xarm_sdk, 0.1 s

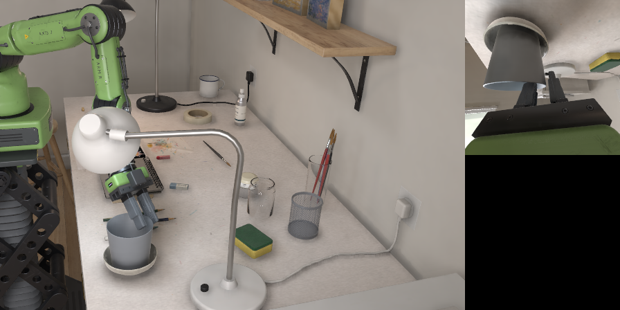R 330 -401 102, 30 -64 -70, 86 50 -9, 26. Camera 162 -1396 764, 31 84 -43, 95 -32 6
arm.set_servo_cartesian([329.9, -400.7, 101.9, -172.6, 44.7, 125.4])
arm.set_gripper_position(232)

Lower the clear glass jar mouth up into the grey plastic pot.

arm.set_servo_cartesian([326.1, -394.7, 115.5, -172.6, 44.7, 125.4])
arm.set_gripper_position(594)
